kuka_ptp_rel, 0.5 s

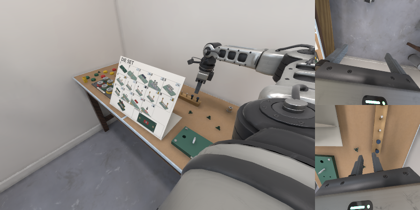R joints 76 96 -82 80 -84 81 -35, 326 -613 909, 9 4 -100, 30 -95 -1, 26. L joints 134 35 -113 86 124 -97 46, 449 187 1144, 0 0 -100, 0 100 0, 110. Torso joints 383. Base. Head -46 40. Camera 99 -61 1266, 53 -55 -64, -72 -70 0

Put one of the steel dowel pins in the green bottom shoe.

R: PTP_REL {A1 -1.72, A2 -23.32, A3 0.48, A4 -34.11, A5 -0.99, A6 -3.40, A7 1.50}
L: PTP_REL {A1 0.06, A2 0.08, A3 0.01, A4 0.12, A5 0.00, A6 0.01, A7 0.05}
